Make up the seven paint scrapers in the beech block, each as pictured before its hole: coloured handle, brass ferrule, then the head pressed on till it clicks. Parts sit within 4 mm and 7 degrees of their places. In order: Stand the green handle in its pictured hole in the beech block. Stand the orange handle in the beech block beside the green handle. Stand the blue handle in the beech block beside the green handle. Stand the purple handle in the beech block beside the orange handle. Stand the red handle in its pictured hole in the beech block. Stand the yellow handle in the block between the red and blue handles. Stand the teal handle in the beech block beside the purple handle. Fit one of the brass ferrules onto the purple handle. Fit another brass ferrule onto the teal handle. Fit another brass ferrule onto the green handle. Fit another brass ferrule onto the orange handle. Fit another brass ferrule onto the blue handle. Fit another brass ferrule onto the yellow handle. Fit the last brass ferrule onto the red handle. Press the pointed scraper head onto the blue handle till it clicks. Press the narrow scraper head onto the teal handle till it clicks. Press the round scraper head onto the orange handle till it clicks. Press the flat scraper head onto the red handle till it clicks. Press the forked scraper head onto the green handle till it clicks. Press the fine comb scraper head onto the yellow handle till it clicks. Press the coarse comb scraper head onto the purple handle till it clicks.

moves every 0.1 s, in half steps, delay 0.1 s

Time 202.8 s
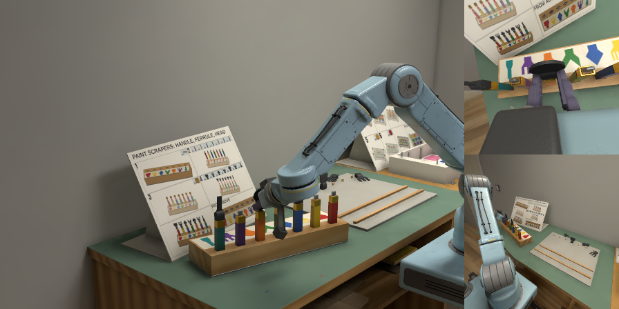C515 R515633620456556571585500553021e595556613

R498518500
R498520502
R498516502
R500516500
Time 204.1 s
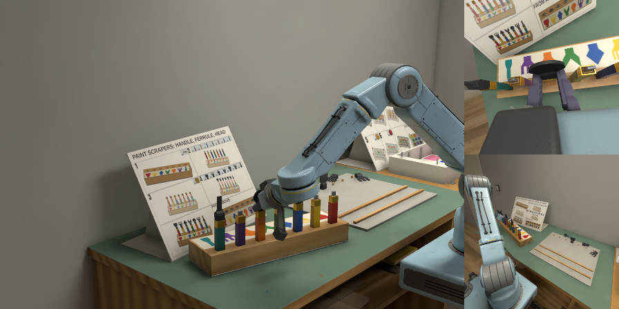C515 R515634620456556570585500553021e595556613

hold
hold
R500502500
R500504500
R500504500
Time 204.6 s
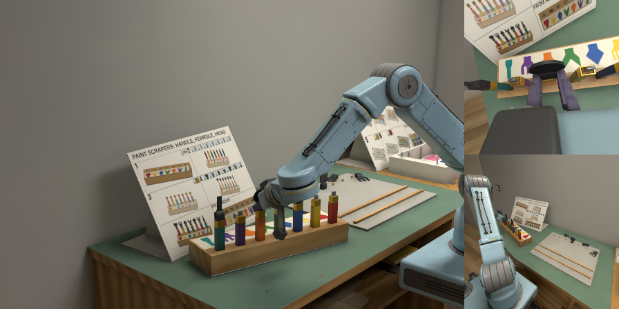C515 R515634620456556570585500553021e595556613

R500504500
hold
hold
hold
R500500500500500500510
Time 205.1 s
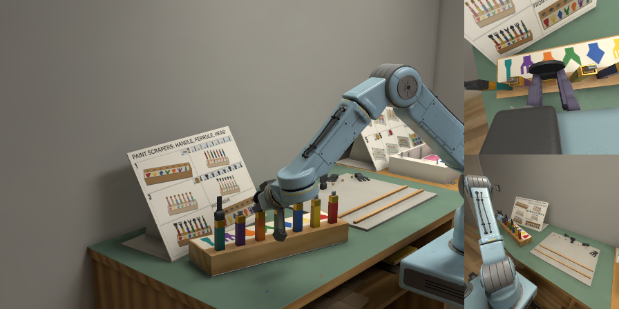C515 R515634620456556570585500553021e595557612

hold
R501498494
R505496485
R515492472
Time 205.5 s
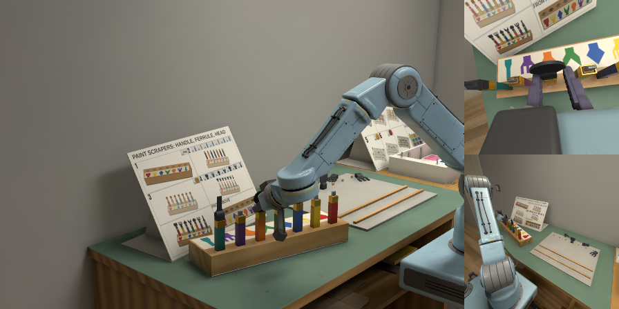C515 R515634619456556570585500553031e595556612

R531484463500500500491
R550470477498502502500
R569454512494504503500
R583444544488508503500
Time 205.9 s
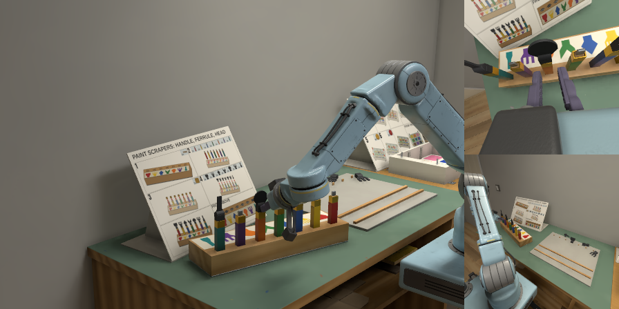C515 R524629613456557570585501552022e603549612

R590440558480514504500
R587446570476516504500
R578458585472518505500
R570472598472522505500
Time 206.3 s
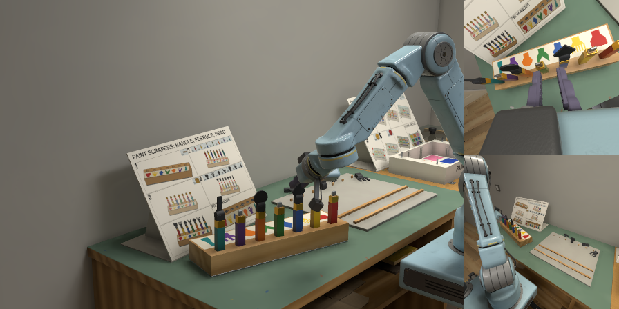C515 R543617627461565565590511543022e623534625

R556486607472522503500
R547496614472522503500
R543502618474524502500
R541504617476524502500
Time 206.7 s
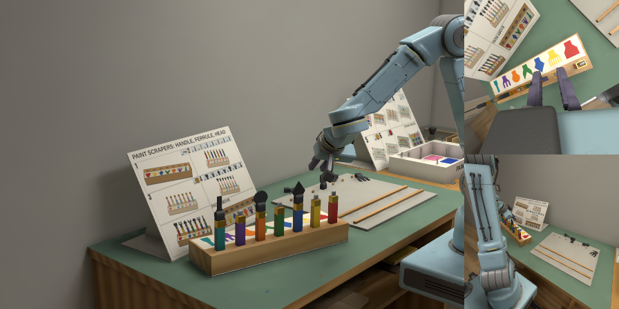C515 R555615651468577556595522524022e637528636

R539504617476524502500
R541504619476524500500
R541504619476524500500
R539504615478526500500
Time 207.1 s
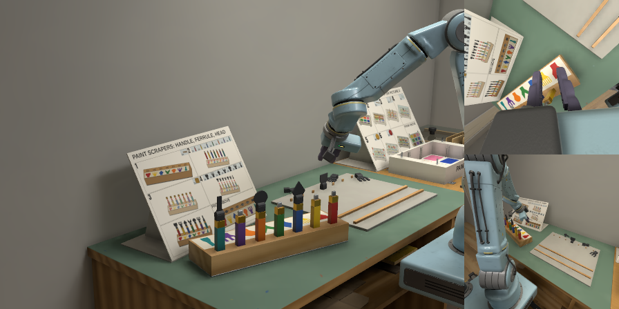C515 R564616677477586546597525502022e643526643

R539506617478526500500
R535510619478526498500
R533516619478528498500
R527524618480528496500
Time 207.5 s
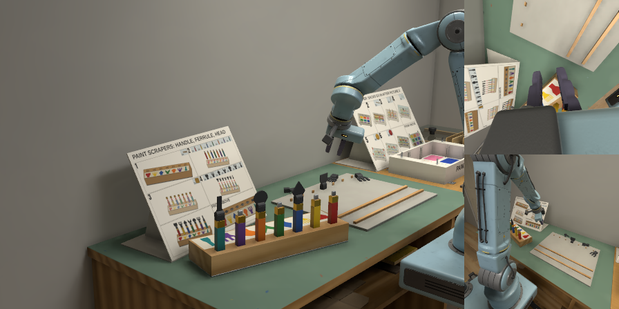C515 R573618702485593535595523479022e640528653

R519532619482528496500
R511542615482528496500
R505550612481528494500
R498556611481528494500
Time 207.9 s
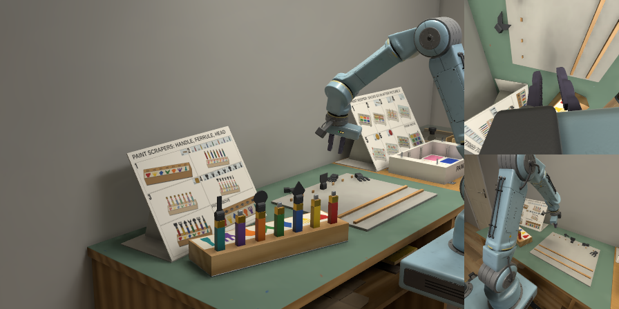C515 R577625728494597522588516456022e629537671

R492562605483528494500
R488566602485526493500
R485564598489522493500
R490562585493516495500
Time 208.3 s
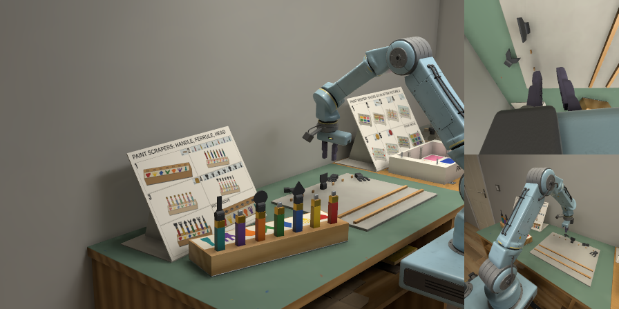C515 R575639751503599510578504438022e617554691

R494562563496508498500e480566562
R498564538498504500500e488552545
R502566520e489540529
R501558506e490528517
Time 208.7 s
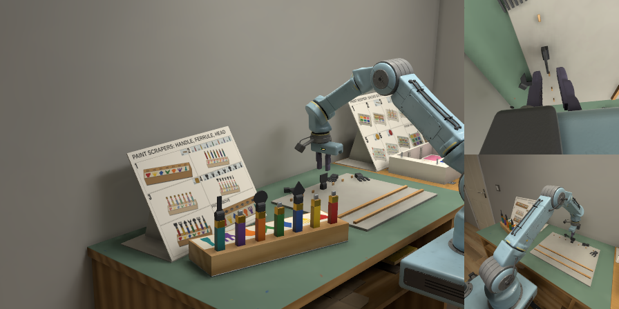C515 R574653764505600506574500433022e614567702

R502540502e493516511
R502524502e497508506
Re498504504
R500504500
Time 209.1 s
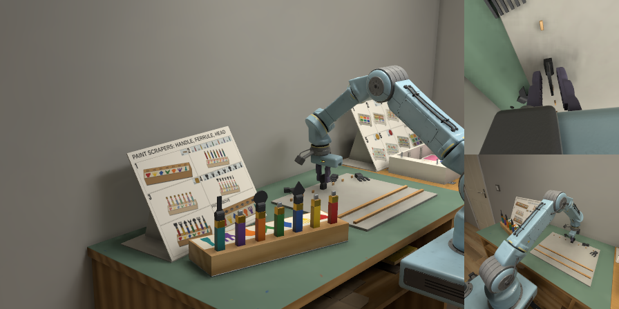C515 R575661764505600507574501433022e613569704

hold
hold
hold
R502510498
R506522495502502498500
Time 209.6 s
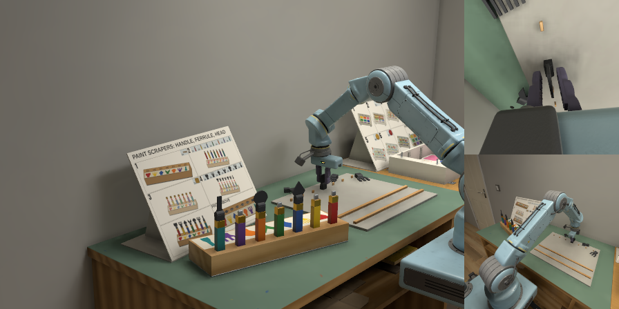C515 R575662764505600507574501433022e612569704

R506524495
R502518498
R502510500
hold
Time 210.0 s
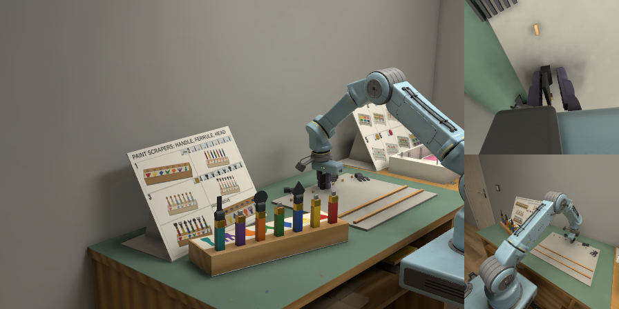C515 R576666764506600507573501432022e611571704

R500502500
hold
hold
hold
R500500500500500500478
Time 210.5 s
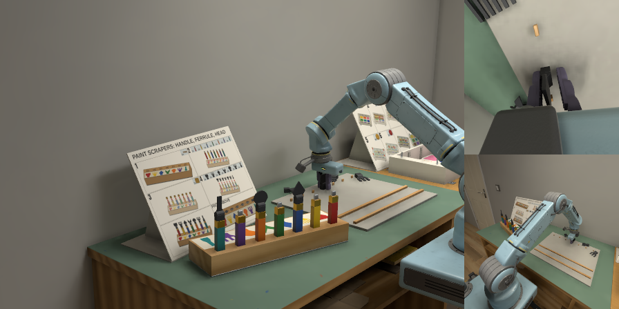C515 R576666764506600508573501432022e611571704

hold
hold
hold
R500496500
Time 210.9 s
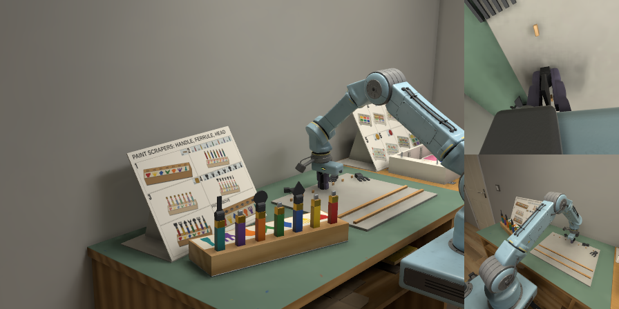C515 R576666764506600508573501432013e611571704

R500480500
R499460494
R497450470500502500500
R497452442
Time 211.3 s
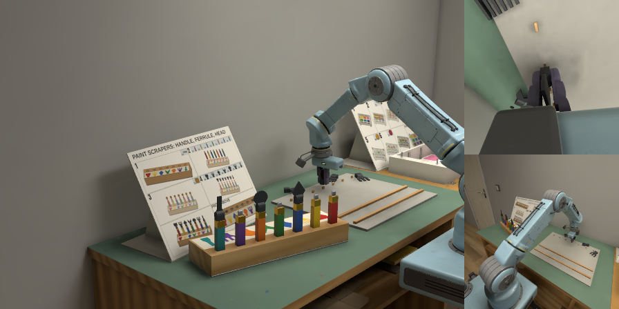C515 R575659761506600508573501432013e612566701

R493456410500504500500
R494462390498508500500
R493466380498510500500
R492466378498510498500
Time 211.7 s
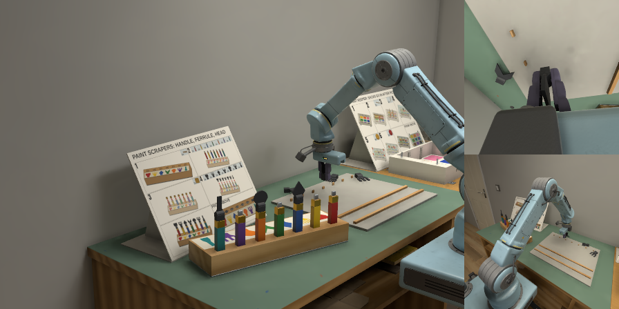C515 R574651739505600507570501428013e614552685

R492464376500510498500e517448424
R492464378500510500500e521452426
R492464378498510500500
R492466378498510500500
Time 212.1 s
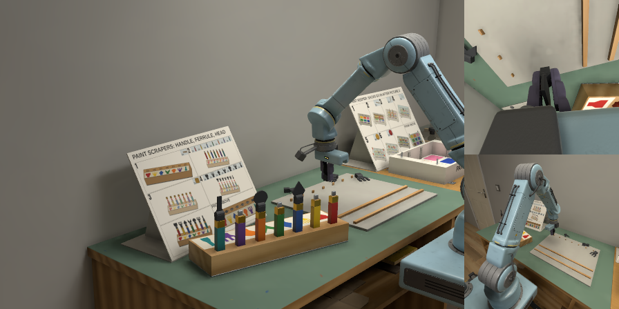C515 R572643712506600506564501423013e617541668

R492466378500510498500
R492464376500510498500
R492466376498510500500
R492466378498510500500
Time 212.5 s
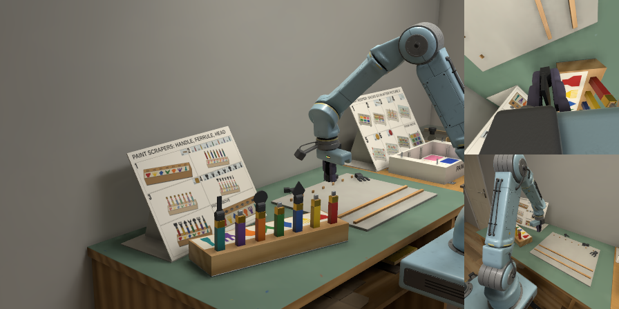C515 R570635685506600505558501418013e623534653

R493466380500508500500
R491468384500508500500
R492472398
R494480420498504500500
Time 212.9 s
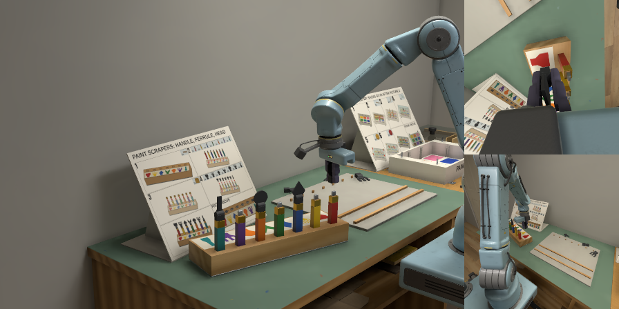C515 R568628660506600505553501415013e629531642

R497498450
R498514476
R499516494
hold
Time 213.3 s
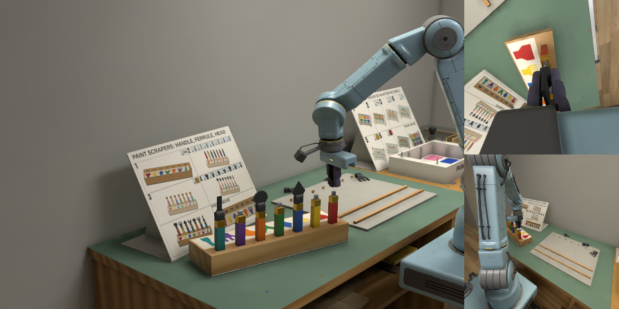C515 R567630653507600504552500415013e628531640

R500500500
hold
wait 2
R500508502502500500500
R500514502504500500500
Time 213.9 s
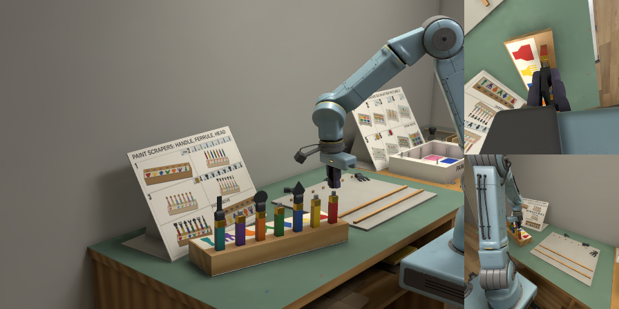C515 R567630653506600504552500415013e628531640

R500516500
R500514500
R500512500
R500510500
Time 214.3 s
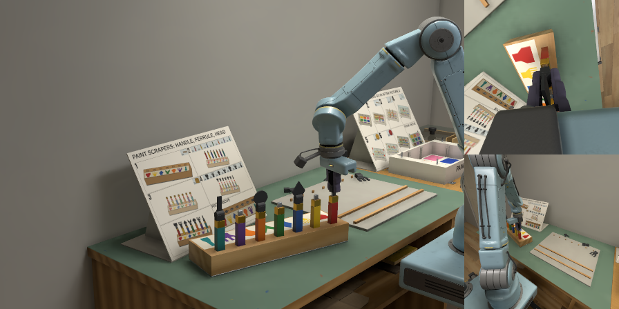C515 R567633653507600506552502415013e626531640

R500508500
hold
R500504500
hold
hold
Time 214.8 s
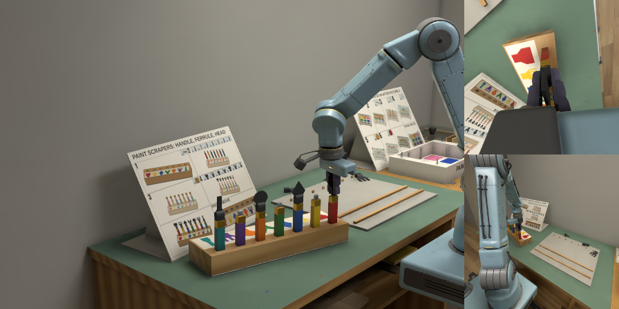C515 R567634653507600506552501415013e626532640

R500508500
R500512500
R500516500
R502520500
R502518500
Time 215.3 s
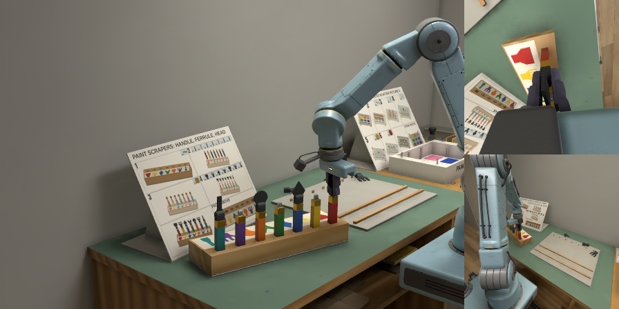C515 R567636653506600506552501415013e625532640

R502516500
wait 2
R500510502
R500502500
R500498500
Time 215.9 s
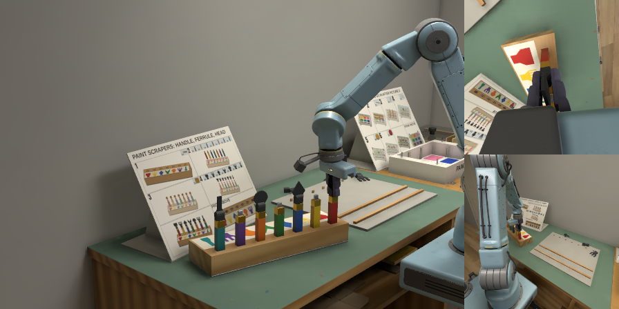C515 R567636653507600506552501415013e625532640

R500494500
hold
R500496500
hold
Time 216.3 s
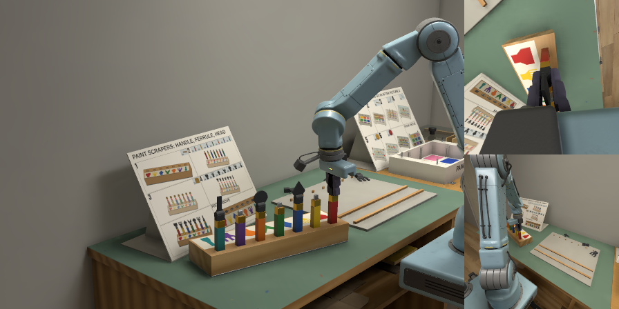C515 R567635653507600506552501415013e625532640

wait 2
R500504500
R500508500
R500508500
hold
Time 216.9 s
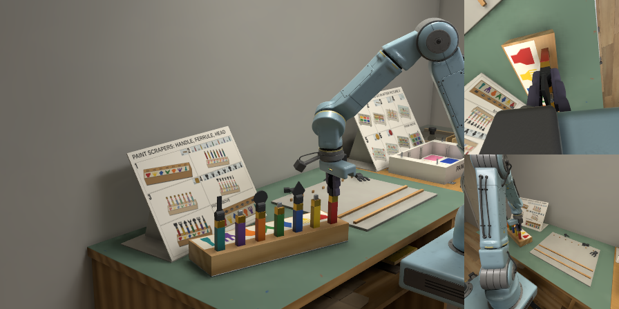C515 R567636653507600506552501415013e625532640

hold
R500504500500500500517
hold
hold
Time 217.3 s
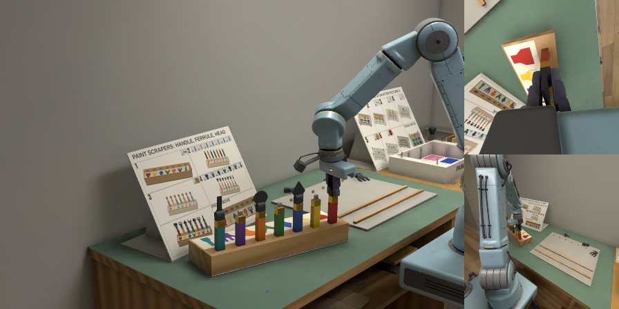C515 R567636653506600506552501415021e624532640

hold
hold
hold
R500496500
R498486502
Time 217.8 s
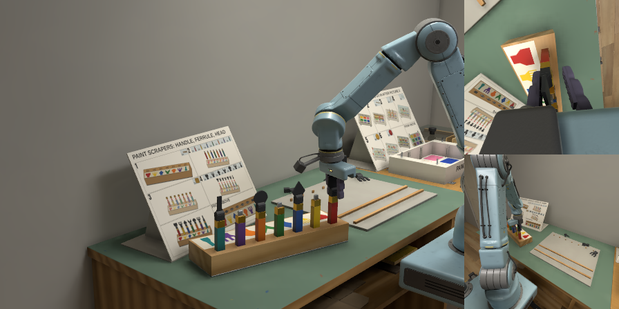C515 R567636653506600506552501415030e625532640

R494466503
R492444501
R492428499
R494418497
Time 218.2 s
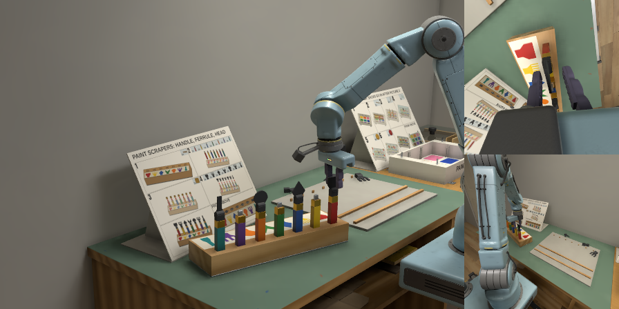C515 R566627653506600506552501415030e628531640

R492422505
R490432519
R486466547498504504500
R485512580497510512500
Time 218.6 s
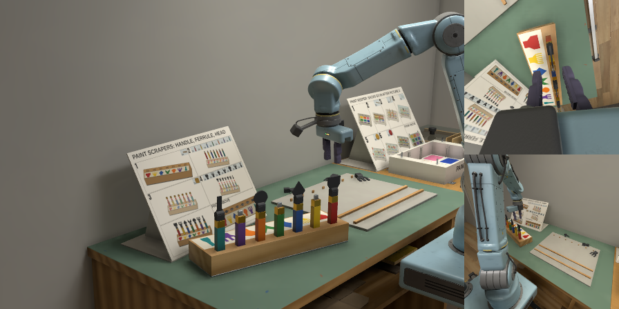C515 R564611658505600505551502414030e635528641

R486544606496516518500
R485554614494518521500
R485556616494520523500
R483556616494520523500
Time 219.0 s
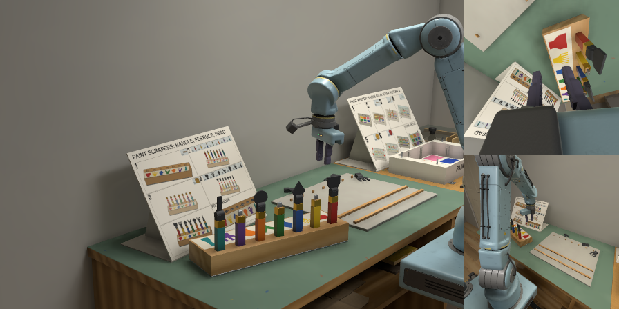C515 R561621681491600501539505408030e629531649

R483558618492520523500
R483556618492520523500e472530583
R485556618490518523500e477536593
R485556618488518523500e481544596
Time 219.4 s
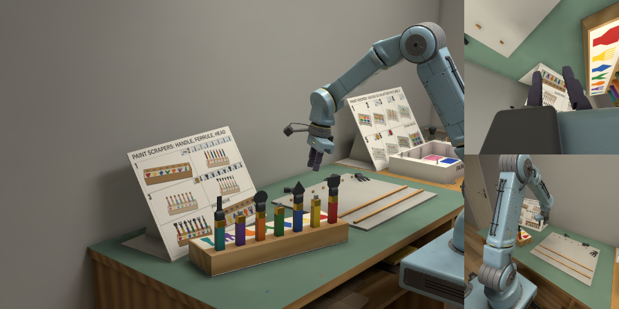C515 R557633707475597498525504403030e622538666

R483556616488518523500e486550602
R483554616488520523500e492556605
R485556618488520523500
R485556616486518523500
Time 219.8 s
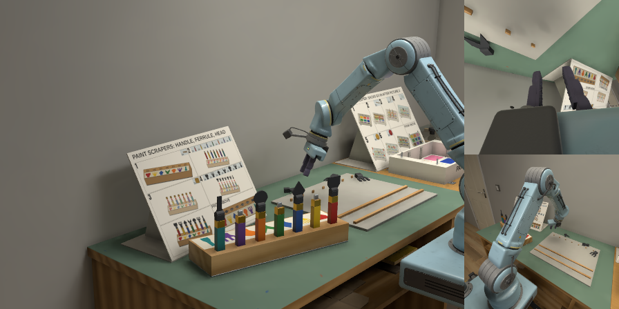C515 R554645732459591494511498401030e620550688

R483554616486516521500
R483556616486516519500
R484552602490512517500
R486548586493508513500
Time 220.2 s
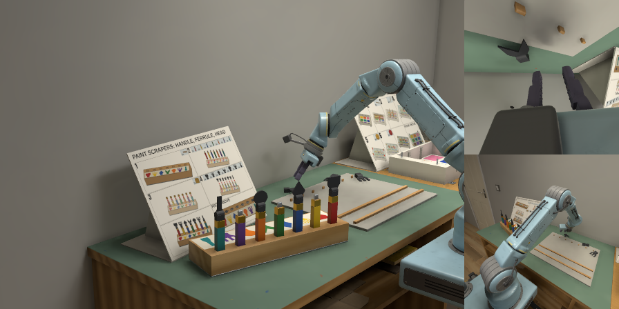C515 R551656757446583491500489401030e621568709

R485540558
R483534528
R484522505
hold
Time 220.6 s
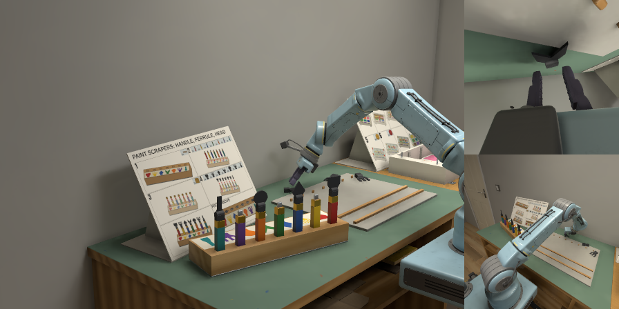C515 R548663765443582490499488401030e618579714

hold
R500500500
hold
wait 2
R493510495
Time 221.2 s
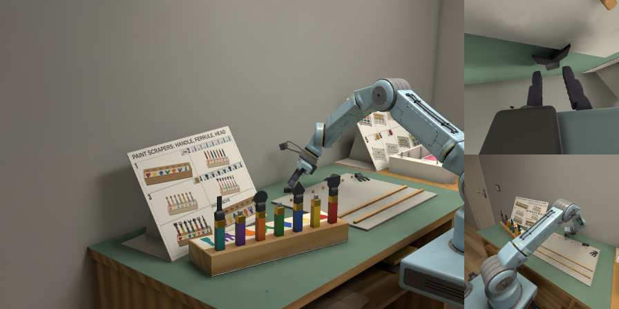C515 R548664765443582491499488401030e618579714

R487518489
R485520489
R489516495
R494510499
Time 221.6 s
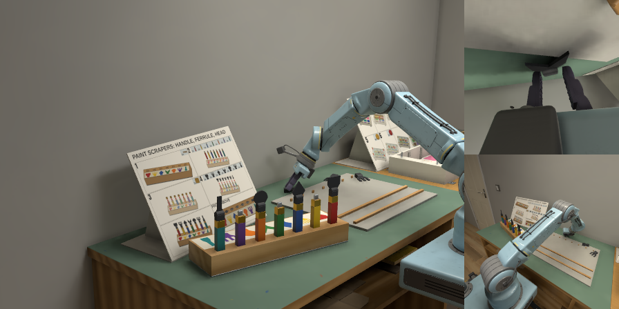C515 R545667763443582491499488401030e616581714

hold
hold
R500500500
hold
hold
R500500500500500500470
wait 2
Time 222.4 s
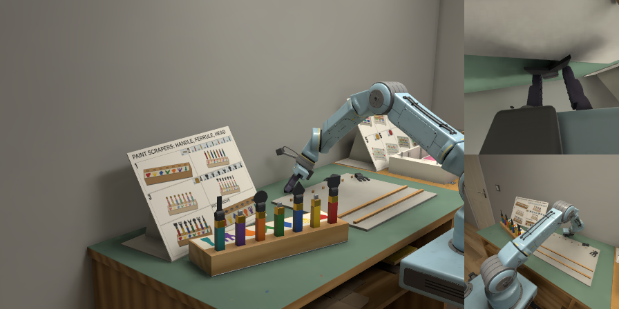C515 R545668763443582491499488401028e616581715

hold
hold
hold
R500490498
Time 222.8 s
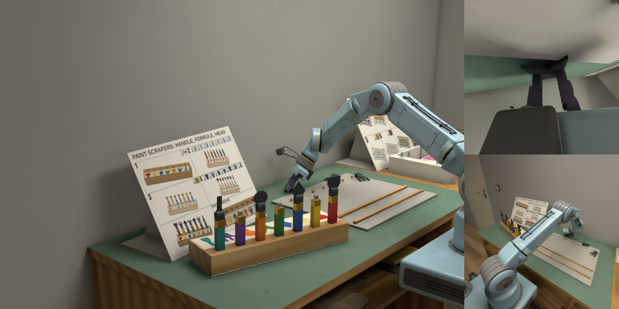C515 R545668763443582491499488401021e616581715

R500472498
R499452486500498498500
R495438466500494496500
R495428444503484492500
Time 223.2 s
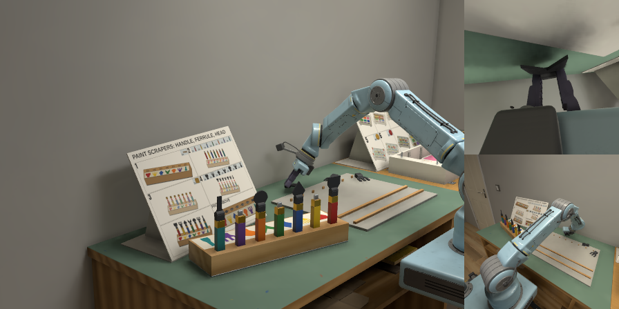C515 R544660761444582490500488401021e616575710

R495422428508470483500
R496424420510458475500
R496430420511454469500
R498434420515450468500
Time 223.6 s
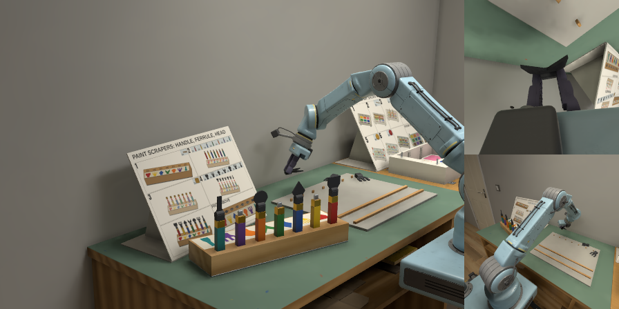C515 R543644745459590483523492403021e612562697

R498440420517450470500
R496446416519450470500e482466435
R494454412521452470500
R495460408526452473500
